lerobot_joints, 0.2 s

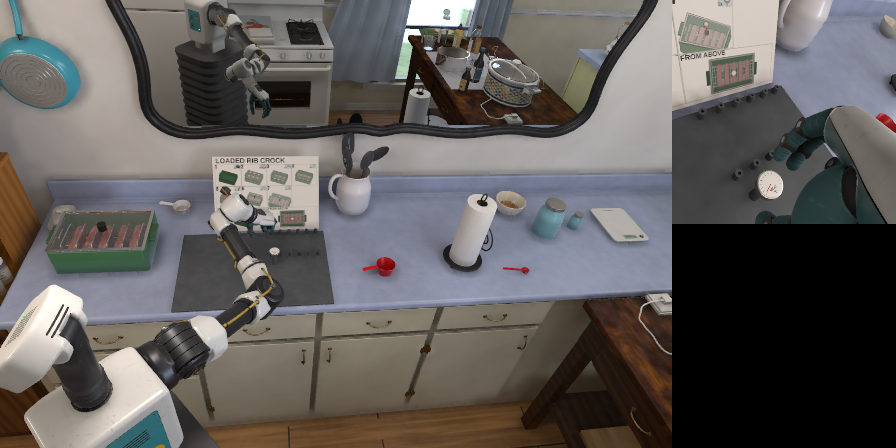R joints 20 62 79 21 -93 84, 390 -713 185, 14 -2 -99, -14 -99 0, 45, tips 15 17 124, 23 77 126, 6 77 125, -10 40 66, -21 39 59. Torso joints 446. Base. Camera -569 37 1312, 47 -58 -66, -73 -68 7
{"j1.pos": 19.6, "j2.pos": 61.6, "j3.pos": 78.6, "j4.pos": 21.5, "j5.pos": -93.1, "j6.pos": 84.5, "grip.pos": 47, "thumb_x.pos": 15.2, "thumb_y.pos": 16.8, "thumb_z.pos": 124.4, "index_x.pos": 23.4, "index_y.pos": 76.9, "index_z.pos": 125.7, "middle_x.pos": 6.3, "middle_y.pos": 76.8, "middle_z.pos": 125.3, "ring_x.pos": -9.7, "ring_y.pos": 40.4, "ring_z.pos": 66.2, "little_x.pos": -21.4, "little_y.pos": 39.5, "little_z.pos": 59.4, "t1.pos": 446.0, "forward.pos": 0.0, "left.pos": 0.0, "turn_left.pos": 0.0}

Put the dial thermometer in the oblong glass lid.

{"j1.pos": 16.4, "j2.pos": 63.9, "j3.pos": 76.5, "j4.pos": 24.9, "j5.pos": -88.4, "j6.pos": 79.8, "grip.pos": 57, "thumb_x.pos": 15.2, "thumb_y.pos": 11.9, "thumb_z.pos": 124.4, "index_x.pos": 23.5, "index_y.pos": 81.7, "index_z.pos": 125.7, "middle_x.pos": 6.3, "middle_y.pos": 81.6, "middle_z.pos": 125.3, "ring_x.pos": -9.8, "ring_y.pos": 40.0, "ring_z.pos": 65.7, "little_x.pos": -20.9, "little_y.pos": 39.6, "little_z.pos": 58.7, "t1.pos": 446.0, "forward.pos": -0.1, "left.pos": -0.1, "turn_left.pos": 0.0}
